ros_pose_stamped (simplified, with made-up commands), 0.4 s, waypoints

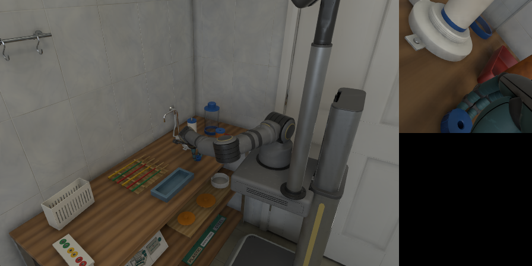R 453 -7 15, 0 0 -100, 1 -100 0, 29, tips 13 18 104, 18 59 105, 3 59 105. Base. Camera -166 954 783, 47 -74 -48, -85 -52 -2
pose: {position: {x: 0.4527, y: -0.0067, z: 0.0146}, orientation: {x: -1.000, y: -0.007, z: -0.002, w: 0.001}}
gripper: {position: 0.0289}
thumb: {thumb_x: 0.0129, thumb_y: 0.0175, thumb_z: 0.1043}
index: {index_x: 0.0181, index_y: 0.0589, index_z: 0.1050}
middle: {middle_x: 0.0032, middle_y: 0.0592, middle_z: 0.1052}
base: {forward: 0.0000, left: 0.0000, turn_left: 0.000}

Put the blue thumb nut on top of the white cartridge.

pose: {position: {x: 0.4538, y: -0.0073, z: 0.0358}, orientation: {x: -0.999, y: -0.040, z: -0.002, w: 0.001}}
gripper: {position: 0.0142}
thumb: {thumb_x: 0.0139, thumb_y: 0.0333, thumb_z: 0.1007}
index: {index_x: 0.0169, index_y: 0.0480, index_z: 0.1025}
middle: {middle_x: 0.0033, middle_y: 0.0523, middle_z: 0.1035}
base: {forward: 0.0000, left: -0.0001, turn_left: 0.000}
